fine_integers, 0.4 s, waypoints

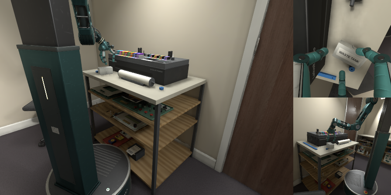R 498 170 884, 12 -7 -99, -76 63 -14, 79, tips 0 -48 153, 41 24 152, -42 24 153. Base. Camera -582 -636 1107, 85 35 -38, 39 -92 2
49825,17021,88372,-12985,27696,-1796,7949,0,-4830,15287,4139,2389,15235,-4161,2402,15257,0,0,0

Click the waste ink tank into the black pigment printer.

50003,17189,82963,-13651,27621,-1834,8006,0,-4853,15288,4072,2369,15243,-4172,2458,15260,2,0,-2
